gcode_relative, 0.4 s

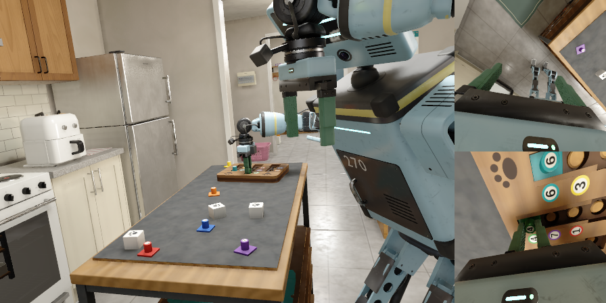R 240 -685 898, 0 0 -100, -63 -77 0, 21. L 421 264 1188, 0 0 -100, 0 -100 0, 110. Base. Camera 691 778 1275, -23 -96 -18, -96 25 -10

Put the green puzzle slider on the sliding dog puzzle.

T1 G91 G1 X0.4 Y0.5 Z0.0 A-0.1 B0.2 C0.0 S34.5
